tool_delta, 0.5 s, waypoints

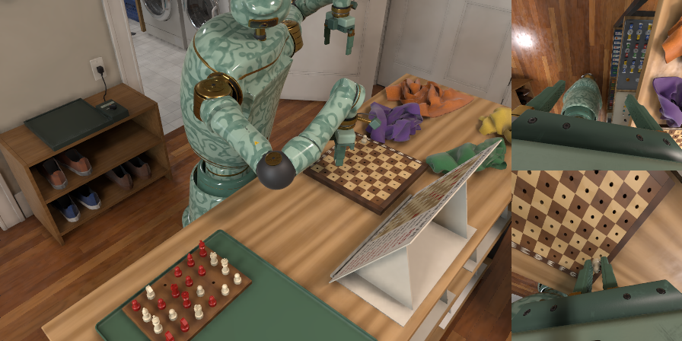R 219 769 970, -1 100 -1, 4 0 -100, 16. L 294 684 1559, 0 100 0, 56 0 -83, 110. Base. Camera 1630, -2 64 77, 100 3 0

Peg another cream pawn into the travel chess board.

R581419511501501500484 L500500500500500500500
